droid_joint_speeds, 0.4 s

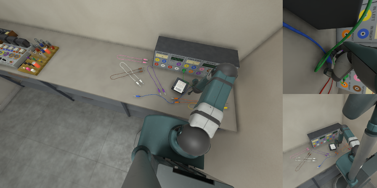R joints 18 79 89 -40 -54, 638 -211 854, 24 -59 -77, 93 37 0, 2, tips 17 34 105, 21 58 109, 7 44 64. Torso joints 850. Base. Camera -2 189 1778, 40 11 -91, 26 -96 0

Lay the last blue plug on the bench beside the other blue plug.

[0.13, -0.11, 0.35, -0.24, 0.01, 1.00, -0.002, -0.014, 0.009, -0.003, 0.012, 0.009, 0.000, 0.004, -0.004, 0.000, 0.000, 0.000, 0.000]
